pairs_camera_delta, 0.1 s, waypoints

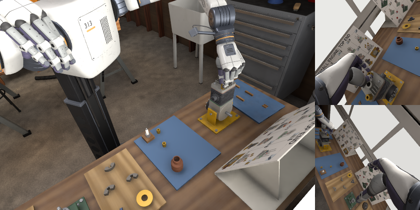R -221 -96 402, 11 74 66, 91 20 -37, 96, tips 15 -12 123, 21 106 124, 4 106 125, -13 107 122, -28 104 102. L 236 -78 727, 11 74 66, -16 -65 75, 2, tips 16 -35 124, 16 -58 125, 7 -45 62, -10 -42 56, -22 -42 51. Base. Camera 668, -10 -74 -67

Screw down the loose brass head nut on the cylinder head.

R: position x=+1 y=+0 z=+0 | L: position x=+1 y=+0 z=-3 rotation rx=-0.4 ry=-2.9 rz=-1.9 grip=-2 thumb thumb_x=+0 thumb_y=-2 thumb_z=+0 index index_x=+0 index_y=+1 index_z=+0 middle middle_x=+0 middle_y=+0 middle_z=+0 ring ring_x=+1 ring_y=+1 ring_z=+0 little little_x=+1 little_y=+1 little_z=+1 | base forward=+0 left=+0 turn_left=+0.0
